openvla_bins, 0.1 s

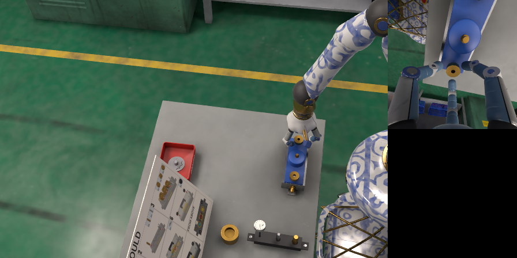R 338 28 1687, 10 52 85, -90 -33 30, 43, tips 0 -30 147, 25 14 146, -26 14 147. Base. Camera 1558, -9 -52 -85

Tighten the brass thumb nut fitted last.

128 127 128 125 107 92 78 128 128 128 128 128 128 128 128 128 128 128 128
